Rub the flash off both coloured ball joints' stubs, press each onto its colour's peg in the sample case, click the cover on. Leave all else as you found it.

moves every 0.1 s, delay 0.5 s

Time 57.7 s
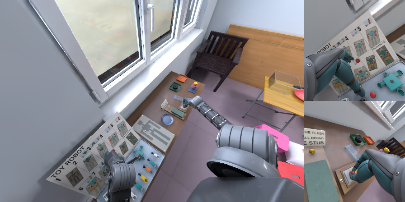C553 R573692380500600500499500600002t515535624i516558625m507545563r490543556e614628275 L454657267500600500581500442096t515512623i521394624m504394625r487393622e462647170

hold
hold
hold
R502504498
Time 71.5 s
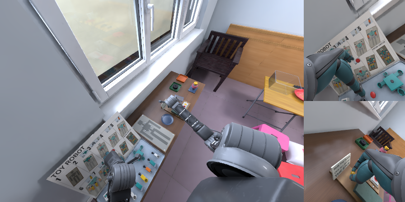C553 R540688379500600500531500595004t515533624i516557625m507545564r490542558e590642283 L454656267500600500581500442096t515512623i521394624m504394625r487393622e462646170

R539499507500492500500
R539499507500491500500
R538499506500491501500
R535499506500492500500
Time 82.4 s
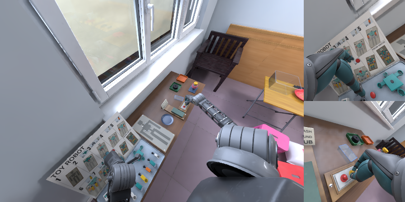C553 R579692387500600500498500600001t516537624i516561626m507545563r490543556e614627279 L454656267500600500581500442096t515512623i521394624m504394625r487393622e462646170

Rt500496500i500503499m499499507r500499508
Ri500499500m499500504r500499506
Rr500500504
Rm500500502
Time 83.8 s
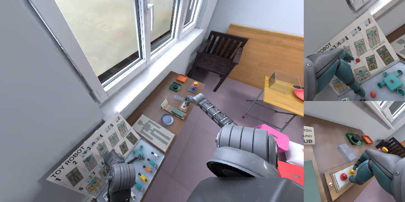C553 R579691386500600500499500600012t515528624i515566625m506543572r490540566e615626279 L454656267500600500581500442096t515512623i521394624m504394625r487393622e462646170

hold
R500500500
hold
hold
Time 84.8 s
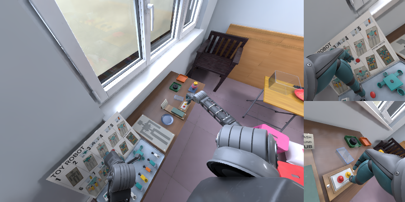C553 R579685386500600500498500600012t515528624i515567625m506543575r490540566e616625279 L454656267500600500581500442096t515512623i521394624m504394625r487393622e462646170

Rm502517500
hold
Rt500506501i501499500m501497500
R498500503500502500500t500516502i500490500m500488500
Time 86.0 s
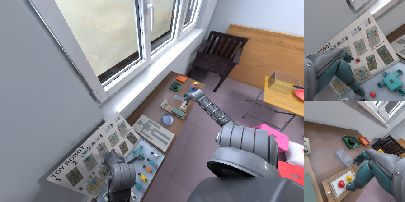C553 R576685392500600500510500599070t515505624i524591626m506589625r490540566e610629284 L454656267500600500581500442096t515512623i521394624m504394625r487393622e462646170

R492499512501507499500t500507500i500495500m500495500r500500499
R496500505500504499500t500496500i500499500m500501500r500500501
R498500501500502500500t500496500m500501500
Ri500501500
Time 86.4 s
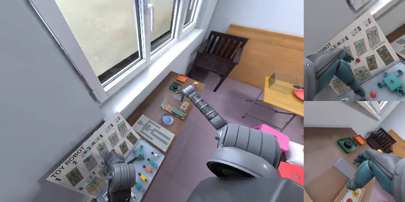C553 R569685401500600499532501595063t515509625i524587626m506586625r490540565e599633295 L454656267500600500581500442096t515512623i521394624m504394625r487393622e462646170

R500500500i500501500
hold
hold
hold
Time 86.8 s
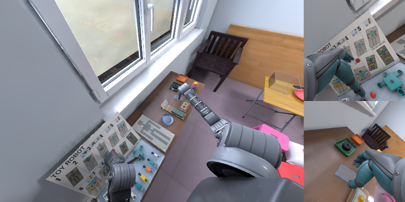C553 R566685405500600500539500592060t515510625i524584626m506585625r490540566e595633298 L454657267500600500581500442096t515512623i521394624m504394625r487393622e462646170

R499503500
R499507501
R498511501
R498513501
R499513500
R500511500
R500508500
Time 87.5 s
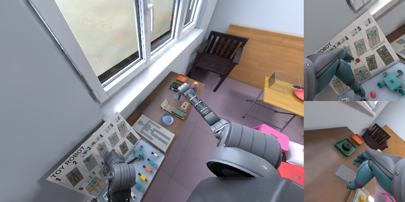C553 R566685405500600500539500592062t515508625i524585626m506585625r490540566e595634299 L454657267500600500581500442096t515512623i521394624m504394625r487393622e462646170

R500505500
R500503500
hold
hold
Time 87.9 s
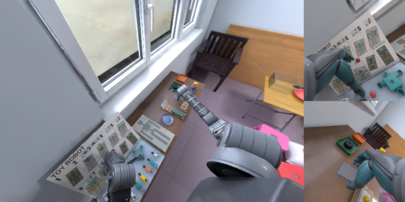C553 R566691405500600500539500592062t515508625i524585626m506585625r490540566e593635299 L454657267500600500581500442096t515512623i521394624m504394625r487393622e462646170

Rt500505500i500495500m500494500
Rt500511500i500489500m500488500
Rt500511500i500489500m500488500
Rt500510500i500489500m500489500
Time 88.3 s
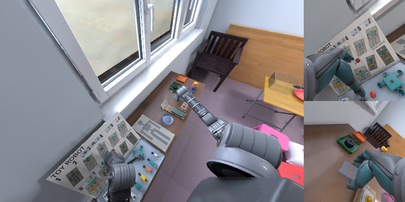C553 R566693405500600500539500592062t515508625i524585626m506585625r490540566e592635298 L454657267500600500581500442096t515512623i521394624m504394625r487393622e462646170

Rt500500499i500498500m500499500
Rt500505499i500498499m500498499r500500499
Rt501513498i499495499m500496498r500500497
Rt501518497i499492498m500492497
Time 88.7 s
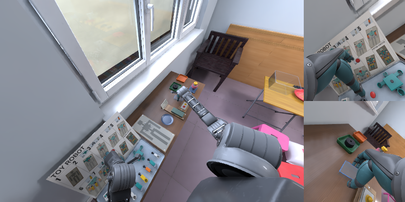C553 R566693405500600500539500592044t515516625i524576626m506576626r490540566e592635298 L454657267500600500581500442096t515512623i521394624m504394625r487393622e462646170

Rr500500497
R500497500t501518496i499490498m500490497r500500497
R500495500m500491498
R500492500r500500497
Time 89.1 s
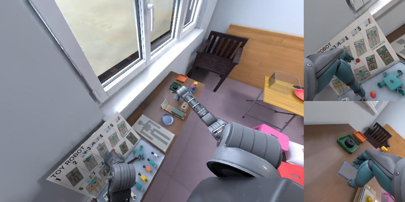C553 R566693405500600500539500592043t515517624i524574625m506574625r490540565e592635298 L454657267500600500581500442096t515512623i521394624m504394625r487393622e462646170

R500490500r500500497
R500490501
R500493501t502518497r500501497
R500496500
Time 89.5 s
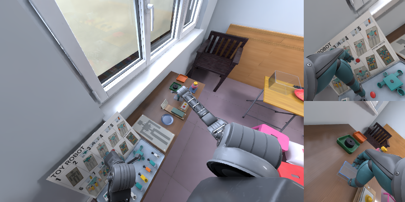C553 R566692405500600500539500592041t515518624i523574625m506574625r490540561e593635298 L454657267500600500581500442096t515512623i521394624m504394625r487393622e462646170

hold
Rr500501499
hold
hold
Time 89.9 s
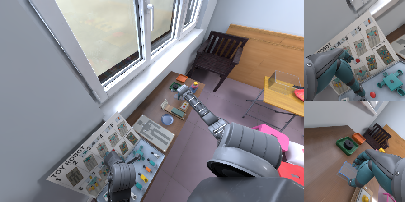C553 R566688405500600500539500592041t515518624i523574625m507574625r490541558e593634299 L454657267500600500581500442096t515512623i521394624m504394625r487393622e462646170

R501496499500497500500
R502492497500494500500
R505488494500490500500
R505488491500485500500
R506491490500482500500
R506495489500482501500
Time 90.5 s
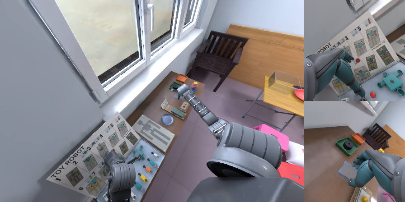C553 R566688405500600500539500592041t515518624i523574625m507574625r490542556e594634298 L454657267500600500581500442096t515512623i521394624m504394625r487393622e462646170

R507498489500482501500e524486490
R507500489500481500500
R507500489500481500500
R506500489500482501500
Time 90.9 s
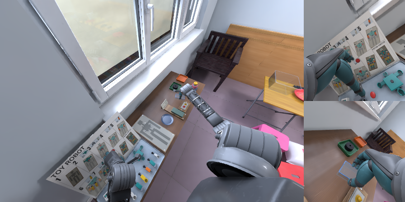C553 R567683402501600500521500598041t515518624i523574625m507573625r490542556e602631294 L454657267500600500581500442096t515512623i521394624m504394625r487393622e462646170

R506501489500482501500
R506501490500482500500
R506500491499481500500
R506500491499481500500
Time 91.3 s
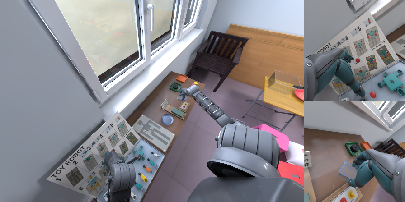C553 R570682397501600500490500600041t515518624i523574625m507573625r490542556e612625290 L454657267500600500581500442096t515512623i521394624m504394625r487393622e462646170

R505500491500482501500
R505500490500482501500
R505500491500481500500
R505501491500481500500
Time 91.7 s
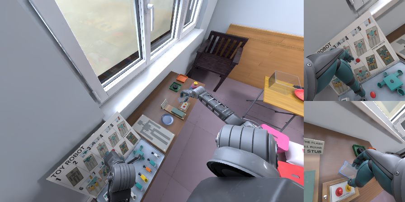C553 R572683393501600500467500594041t515518624i523574625m507573625r490542556e619618289 L454657267500600500581500442096t515512623i521394624m504394625r487393622e462646170

R505501491499481500500
R505501491499482500500
R503502493500485501500
R502505495500489501500
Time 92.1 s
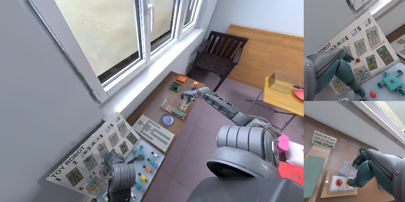C553 R574683388500600500442500581041t515518624i523574625m507573625r490542556e623612289 L454657266500600500581500442096t515512623i521394624m504394625r487393622e462646170

R501508497500493500500
R501510498
R500508499
R500505500
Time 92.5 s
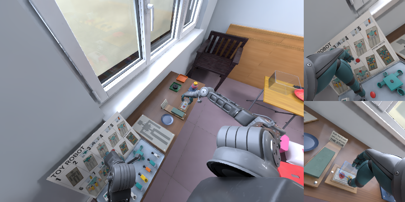C553 R576683385500600500421500561041t515518624i523574625m507573625r490542556e624611290 L454657267500600500581500442096t515512623i521394624m504394625r487393622e462646170

hold
R500501500
hold
hold
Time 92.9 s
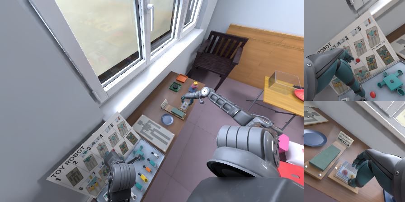C553 R577687384500600500417500556041t515518624i523574625m507573625r490542556e622613290 L454657267500600500581500442096t515512623i521394624m504394625r487393622e462646170

hold
hold
R499501501
R498502501
R498503501500499500500
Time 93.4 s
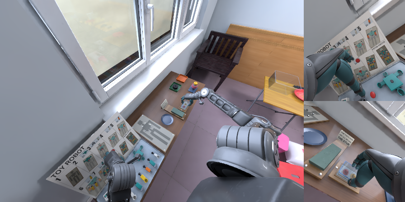C553 R577687384500600500417500556041t515518624i523574625m507573625r490542556e622613290 L454657267500600500581500442096t515512623i521394624m504394625r487393622e462646170

R498503501
R499503501
R500504500
hold
R501502499
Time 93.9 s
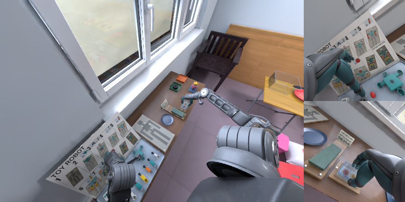C553 R576688384500600500417500556041t515518624i523574625m507573625r490542556e622613291 L454657267500600500581500442096t515512623i521394624m504394625r487393622e462646170

R501503499
hold
Rt500518497i500491499m499491497r500501500
hold
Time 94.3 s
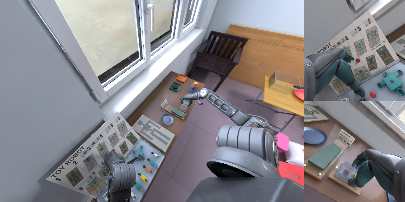C553 R576689384500600500417500555041t515518624i523574625m507573625r490542556e621614291 L454657267500600500581500442096t515512623i521394624m504394625r487393622e462646170

hold
R501504498t501521496i499491498m499490497
R501505497i499490498
R502506497
R502507496
R503508495
R503510495
R503511494
R504511493
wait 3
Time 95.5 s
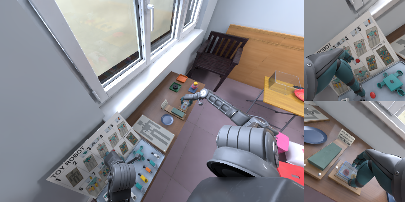C553 R576690384500600501417499555041t515517624i524573625m506573625r490543556e621614290 L454657267500600500581500442096t515512623i521394624m504394625r487393622e462647170

R503508495
R502505497
R501503498
R500501499
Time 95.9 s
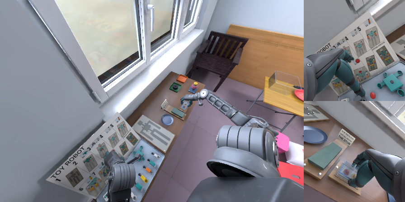C553 R576690384499600501417499555041t515518624i524574625m506573625r490543556e621615290 L454657267500600500581500442096t515512623i521394624m504394625r487393622e462647169

R500500500
R500499500
R500498500
R500498500
hold
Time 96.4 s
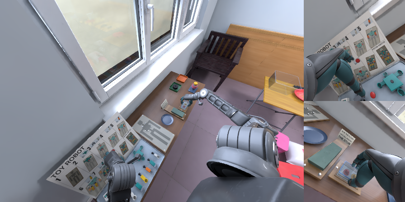C553 R576690384500600500417500556041t515518624i524573625m506573625r490543556e621614291 L454657267500600500581500442096t515512623i521394624m504394625r487393622e462647170

hold
hold
hold
hold
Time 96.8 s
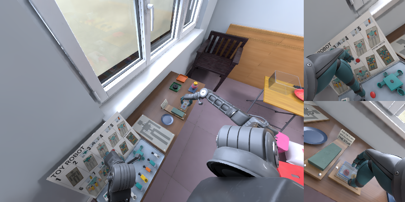C553 R576689384500600500417500556041t515518624i524573625m505573625r490543556e621614291 L454657267500600500581500442096t515512623i521394624m504394625r487393622e462646170

R500501500
R500502500
R500502500
R500502500t501516497i499492498m500492498
Rt500505500i500497500m500497500
Rt500499500i500501500m500501500
Rt500497500i500503500m500503500
Rt500496500i500505500m500505500
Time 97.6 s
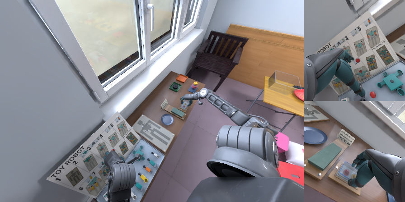C553 R576690384500600500417500556041t515518624i524573625m505573625r490543556e621614291 L454657267500600500581500442096t515512623i521394624m504394625r487393622e462646170

Rt500492500i500511500m500511500r500498504
R500500500t500494500i500509500m500509500r500497506
Rt500497500i500505500m500505500r500497507
Rr500499506
hold
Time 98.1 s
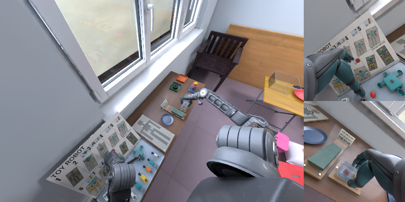C553 R576690384500600500417500556047t515514624i524576625m506576625r490543556e621614291 L454657267500600500581500442096t515512623i521394624m504394625r487393622e462646170

R500499500
R500495500m501500500r500500501
R500490500
R501483500
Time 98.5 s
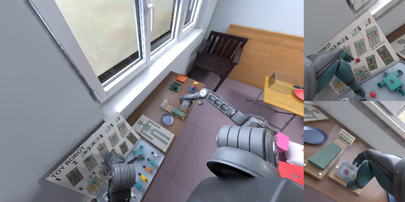C553 R576690384500600500417500556060t515509624i524584625m506584625r490540564e621614291 L454657267500600500581500442096t515512623i521394624m504394625r487393622e462646170

R503477499e510487498
R505471497e510490493
R508468495e505501486
R510467493e500510482
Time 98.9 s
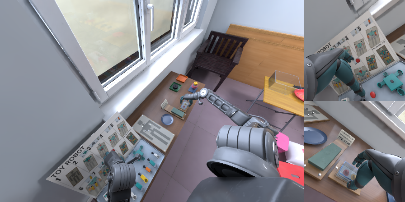C553 R576687384500600500417500555060t515509624i524584625m507584625r490540566e621613291 L454657267500600500581500442096t515512623i521394624m504394625r487393622e462646170

R511469492e500507484
R509476494e501503489
R507484496e500502493
R503492498e499503497
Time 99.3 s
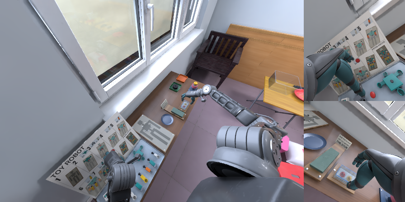C553 R578676383500600500417500555060t515509624i524584625m507584625r490540566e625610287 L455656267500600500581500442096t515512623i521394624m504394625r487393622e462646170

hold
hold
hold
hold
